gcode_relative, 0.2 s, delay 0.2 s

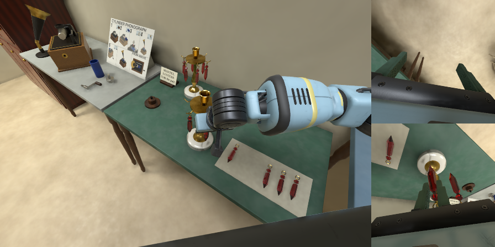R 504 -137 173, 47 1 -88, 0 100 2, 16. L 399 420 328, 0 0 -100, 0 100 0, 110. Base. Camera 175 -12 586, 66 -10 -75, -15 -99 0

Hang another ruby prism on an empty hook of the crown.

T1 G91 G1 X0.5 Y0.3 Z-0.2 A0.0 B0.0 C0.0 S12.1
